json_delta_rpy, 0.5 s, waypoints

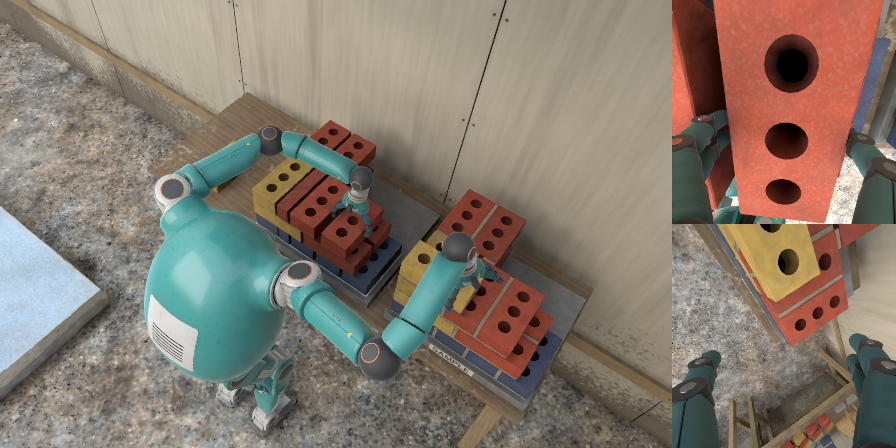R 308 -596 466, 26 -26 -93, 85 -39 35, 126, tips 0 -75 146, 12 74 147, -12 74 147. L 450 -128 222, 0 7 -100, -1 -100 -7, 110, tips 0 65 145, 12 -62 147, -12 -63 147. Base. Camera -493 -709 1704, 49 34 -80, 60 -80 4

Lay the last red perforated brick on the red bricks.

{"right": {"position": {"x": -0.3, "y": -0.1, "z": 0.6}, "rotation": {"roll": 0.0, "pitch": -0.1, "yaw": 0.0}}, "left": {"position": {"x": -0.8, "y": 10.1, "z": 22.2}, "rotation": {"roll": 6.6, "pitch": -0.4, "yaw": 0.0}, "thumb": {"thumb_x": 0.0, "thumb_y": 0.1, "thumb_z": 0.0}, "index": {"index_x": 0.0, "index_y": -0.4, "index_z": -0.1}, "middle": {"middle_x": 0.0, "middle_y": -0.4, "middle_z": -0.1}}, "base": {"forward": 0.0, "left": -0.1, "turn_left": 0.0}}
